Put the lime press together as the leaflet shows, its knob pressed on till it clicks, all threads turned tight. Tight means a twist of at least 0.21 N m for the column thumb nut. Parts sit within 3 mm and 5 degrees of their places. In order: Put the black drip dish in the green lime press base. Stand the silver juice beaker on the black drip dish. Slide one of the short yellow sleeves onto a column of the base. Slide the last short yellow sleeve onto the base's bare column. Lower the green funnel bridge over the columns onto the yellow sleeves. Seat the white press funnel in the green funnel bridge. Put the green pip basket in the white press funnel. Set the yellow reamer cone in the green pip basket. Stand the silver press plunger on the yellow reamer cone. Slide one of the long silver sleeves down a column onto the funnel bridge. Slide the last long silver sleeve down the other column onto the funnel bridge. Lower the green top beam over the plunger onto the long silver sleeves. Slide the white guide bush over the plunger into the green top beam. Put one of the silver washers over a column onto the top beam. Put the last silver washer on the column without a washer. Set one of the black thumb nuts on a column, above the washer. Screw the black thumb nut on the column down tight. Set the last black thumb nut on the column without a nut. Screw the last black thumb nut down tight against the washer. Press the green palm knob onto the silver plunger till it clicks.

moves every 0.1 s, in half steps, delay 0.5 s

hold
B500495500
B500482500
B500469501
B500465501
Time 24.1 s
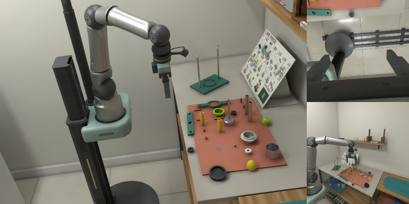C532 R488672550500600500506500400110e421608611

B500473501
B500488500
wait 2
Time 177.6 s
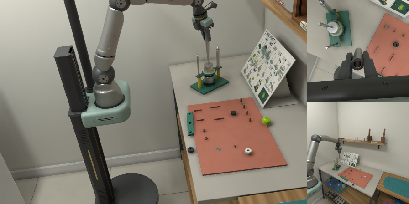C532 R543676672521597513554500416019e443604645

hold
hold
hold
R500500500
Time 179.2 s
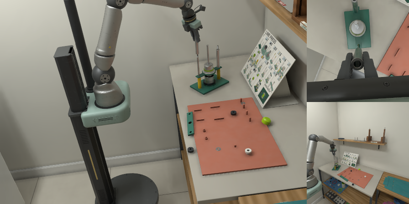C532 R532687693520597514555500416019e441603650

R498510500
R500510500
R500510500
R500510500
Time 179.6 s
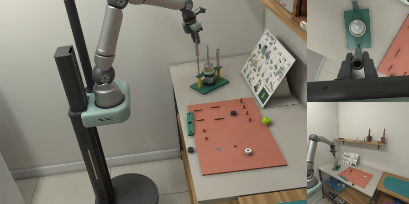C532 R532689693520597514555500416019e442604650

hold
hold
hold
R500530500
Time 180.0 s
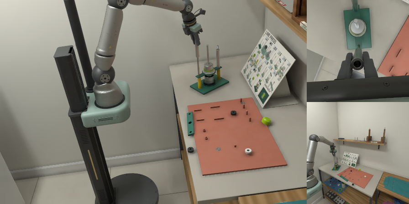C532 R532692693521597514555500416019e442604651

R500562500
R502582502
R500584500
R500586500
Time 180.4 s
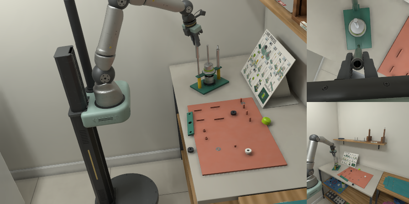C532 R532693693520597514555500416019e443604651

R500580500498500500500
R500558500
R500534500
R500514500
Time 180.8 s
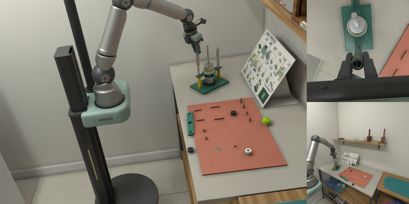C532 R532706694520597514555500416019e447606652

hold
hold
R500502500500500500525
hold
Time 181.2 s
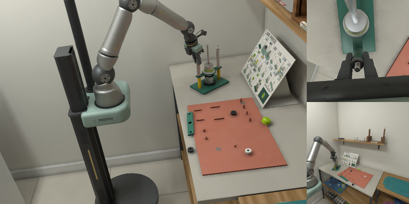C532 R532722693520597513555500416019e454610655

hold
R500500500
R500484500
R500454500
R500424500500502500500
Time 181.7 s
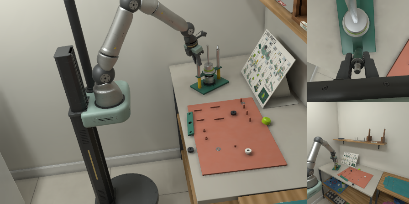C532 R532722693520597513555500416036e455611655

R500404500502504502500
R495404488504512502500
R488420469506524502500
R480442443510538503500
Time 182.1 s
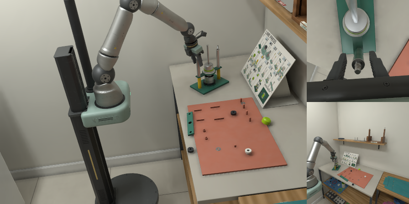C532 R532721694520597513555500416044e455610655

R470462414515554507500
R465486398517564509500
R465510396519570509500
R471532404521572509500
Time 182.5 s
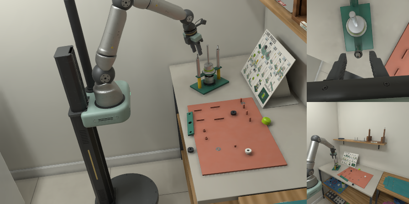C532 R532702692521597513551501414044e446605652

R476544411521572509500
R480554419521572511500
R483560425521572511500
R483564427521570511500
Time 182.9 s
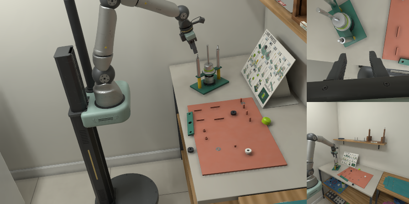C532 R526693675522596515515512402044e433600645

R483566427523570510500
R481570423523570510500
R480574419523570512500
R478576417523568512500
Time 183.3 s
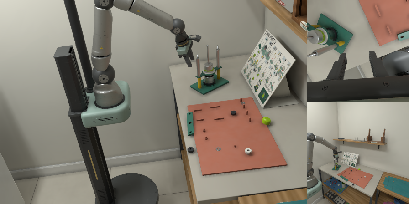C532 R520703656525595518460527412044e429599641

R478578415521562511500
R479570425517548509500
R484554443510532505500
R490532467504518504500
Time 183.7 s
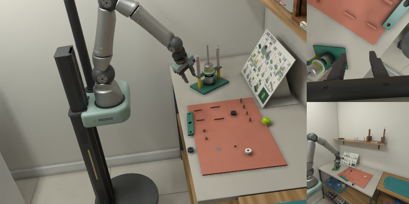C532 R516717639527594520419534451044e435601638

R495512486
R500502496500502500500
hold
hold
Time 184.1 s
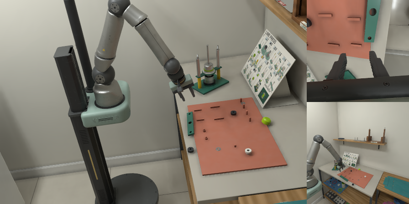C532 R512734621529593522405530498044e446606630

R495524484496500500500
R488550467492500501500
R491568462490502501500
R498574470488502501500
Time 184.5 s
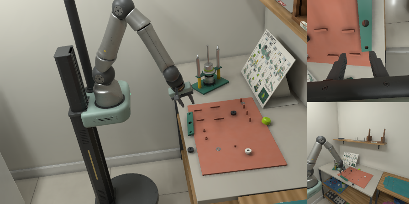C532 R510738617529593522404528507044e449607626

R505570482488502503500
R509560491
R508542499
R506524500
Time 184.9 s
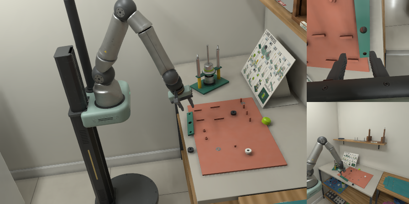C532 R509743613529594519404528506044e453610623

R504508502e503508492
R502502502498500500500e502502502
Re500498502
hold
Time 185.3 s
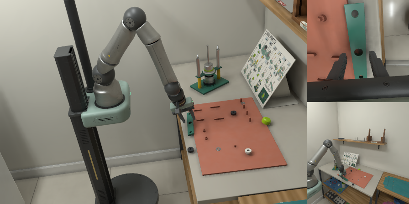C532 R510759609528595512404527506044e462618613

R500500500500500500497
hold
R500500500500500500497
hold
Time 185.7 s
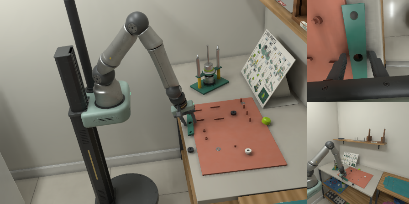C532 R511762609528595511404528506044e463621609

R500500500500500500497
hold
R500500500500500500497
hold
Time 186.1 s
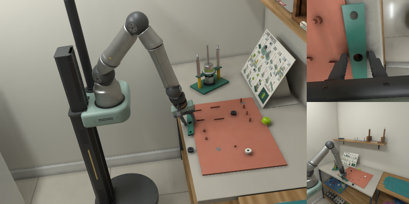C532 R511762609528595511404528506041e463621609

R500500500500500500497
hold
hold
hold
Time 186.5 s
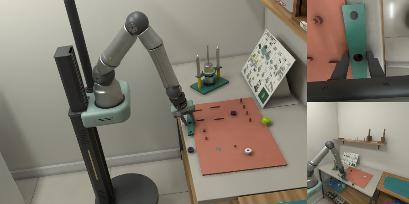C532 R511762609528595511404528506035e463621609

R500500500500500500490
R500500500500500500490
R502484500500498498490
R504456504498494498500
R515430517494486500500
R535414538490474503500e475458608
R552410555486462505500
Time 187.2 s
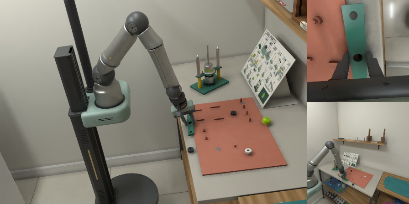C532 R511762609528595511404528506032e463621609

R562412564482452505500
R565414576482442505500
R558416582482436505500
R548414585482432505500
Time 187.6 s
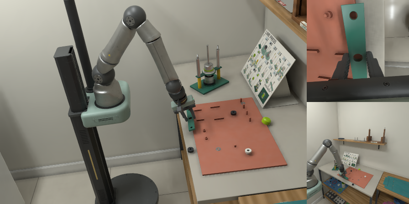C532 R512753610528595511404528500032e461615620

R542414591482428507500
R534414594483426509500
R526414594485426509500
R523414597489426511500
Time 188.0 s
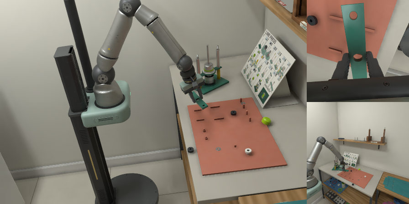C532 R525734624521597509410523463032e455610641

R521416599491426513500
R523422603491426513500
R523428609493430513500
R524438613497436512500
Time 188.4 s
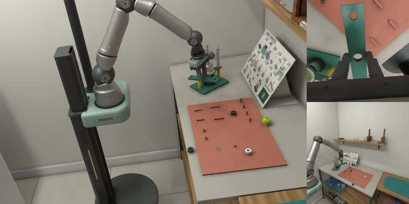C532 R534715644512599504442510419032e451608649

R526454620499440512500
R526478617499448510500
R525504605499458508500
R520524581500470506500
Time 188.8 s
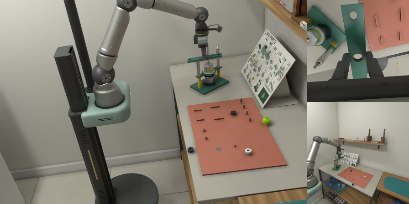C532 R539696666502600499495499400032e453609654

R511538547500480504500
R503536520500490502500
hold
R500504500
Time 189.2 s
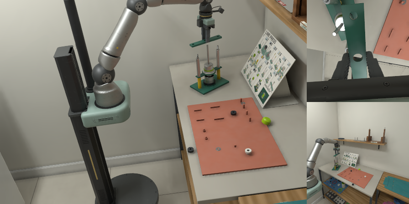C532 R544686691494600496540499408032e463618664

R500498500502500500500
hold
hold
R500502498
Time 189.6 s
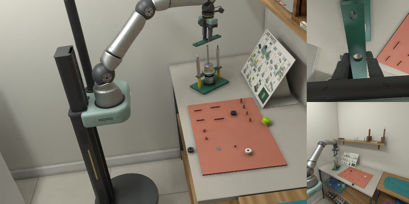C532 R547693703491599494555500416032e470627670

R500506500
R500508502498498500500
R500510502
R500510500
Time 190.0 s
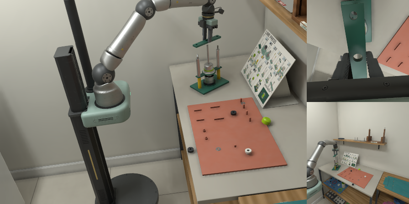C532 R547693703491599495555501416032e470627670

R500510500
R500510500
R500510500
R500510500
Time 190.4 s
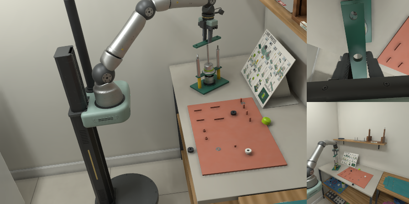C532 R547694704491599494555500417032e471627670

R500510500
R500510500
R500510500
R500510500
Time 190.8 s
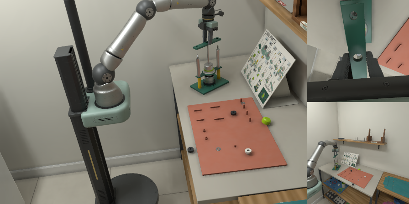C532 R547697704491599494555500417032e471627670

R500510500
R500510500
R498510500
R498510500
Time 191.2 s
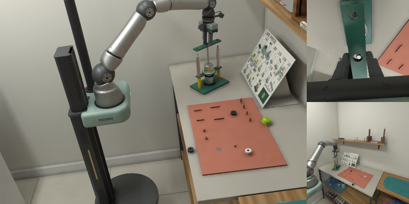C532 R547699704491599494555500417032e471628670

R500510500
R502510500
R500510500
R500510500
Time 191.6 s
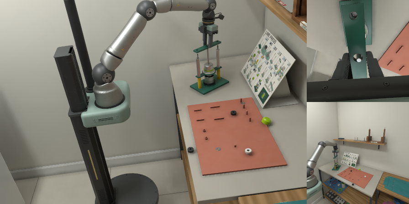C532 R547702704491599494555500417032e471628670

R500510500
R500512500
R500510500
R500510500
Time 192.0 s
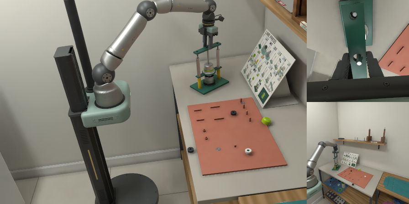C532 R547704704491599494555500417032e472629671

R500510500
R500510500
R500508500
R498510500
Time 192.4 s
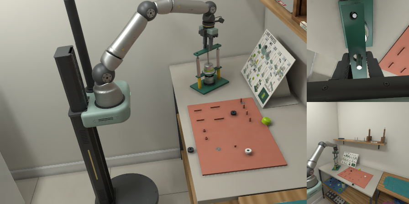C532 R547707704491599494555500417032e472629671

R498512502
R500508502
hold
R498502500
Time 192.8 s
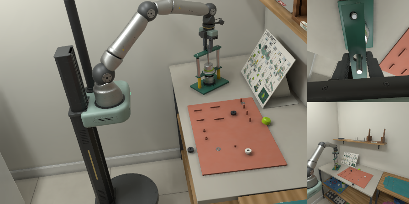C532 R547709704491599494555500417032e473630671

hold
hold
hold
R500500500500500500500
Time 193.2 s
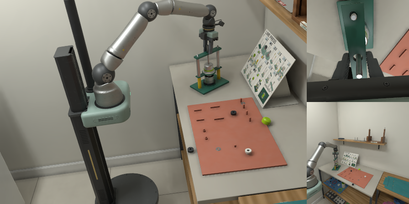C532 R547711704491599494555500416032e473630671

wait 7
R500500500500500500518
hold
hold
hold
R500494500
R500470500
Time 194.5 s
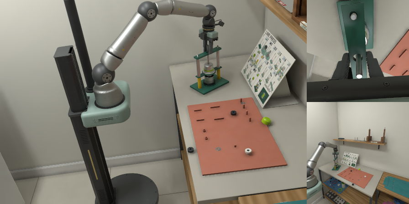C532 R547711703491599494555500416032e473630671

R500442500
R500426496
R501422490500502500500
R508436465500506500500
R514456435500508498500
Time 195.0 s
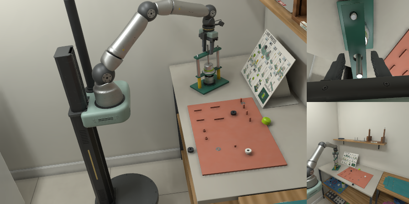C532 R547711703491599494555500416050e473630671

R519480402498512496500
R520498382498518496500
R520516376498520496500
R518530375498520494500
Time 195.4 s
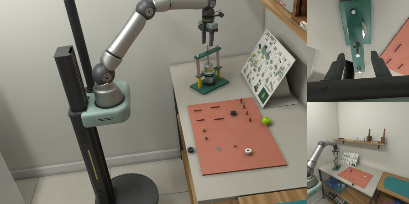C532 R547696703492599494555500416050e470627669

R514540377497522492500
R512544377499524492500
R512548381499526492500
R512552379497528492500
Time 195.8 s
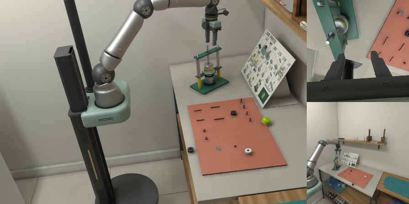C532 R551690683493600494546498411050e469622661

R512552381499528492500
R512554381499528492500
R514552381499528492500
R514552383499526490500
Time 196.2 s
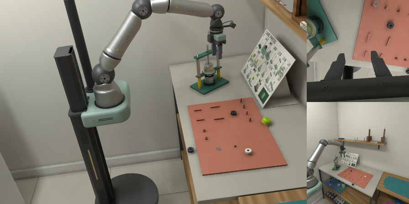C532 R554698656497600494530495405050e468619651

R514552381499526490500
R514552381501528492500
R516552381501528492500
R516552381501526492500
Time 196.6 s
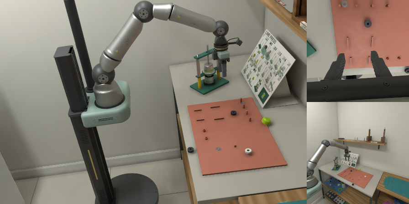C532 R557710629502600493509493401050e471621643

R516552383501524492500
R516552381501522492500
R516552381501522492500
R516550383501520492500
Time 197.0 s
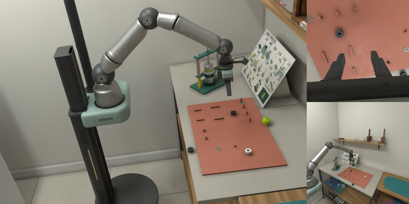C532 R560722603506600493488494401050e477627632

R516550385502518494500
R515548393502514494500
R512538413500510496500
R510526441500508496500
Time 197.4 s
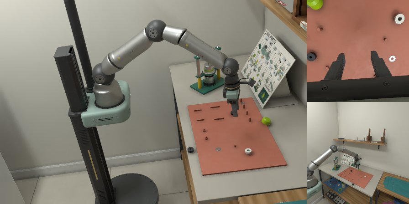C532 R563733577510599493469496405050e484638619

R506512472
R501504490
hold
hold
